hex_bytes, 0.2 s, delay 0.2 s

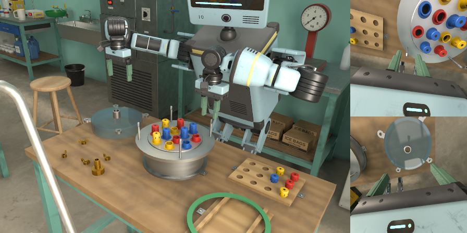R -238 426 1294, 0 100 0, -79 0 62, 110. L 131 470 1004, -1 100 1, -80 -1 61, 37. Base. Camera 1522, 1 43 90, 100 -1 0

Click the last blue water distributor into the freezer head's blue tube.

8008008008008008000007DB5BE8A3800800800A91800800800
